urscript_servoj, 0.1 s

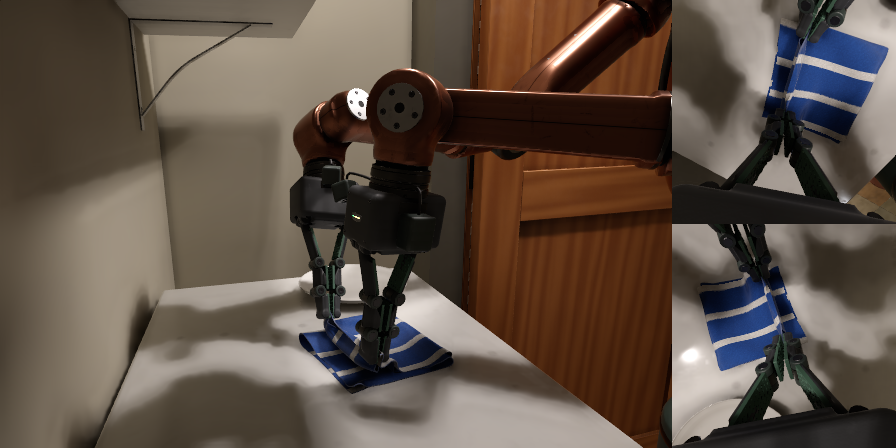R joints 41 17 -18 63 51 -83 -81, 683 -148 50, 9 44 -89, 97 15 17, 2. L joints 47 -8 -25 54 14 -88 142, 653 -27 47, 13 -4 -99, -96 -25 -12, 2. Torso joints 571. Camera 800 416 290, -22 -95 -21, -97 23 -2
servoj([0.7242, 0.2929, -0.3178, 1.1080, 0.8926, -1.4573, -1.4147]) # right
rq_move(251) # right
servoj([0.8242, -0.1454, -0.4320, 0.9461, 0.2365, -1.5384, 2.4855]) # left
rq_move(251) # left
set_torso([0.571])

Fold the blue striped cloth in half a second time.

servoj([0.7671, 0.2767, -0.3378, 1.0091, 0.8891, -1.4199, -1.4417]) # right
rq_move(255) # right
servoj([0.8547, -0.1464, -0.4359, 0.8622, 0.2469, -1.4815, 2.4775]) # left
rq_move(255) # left
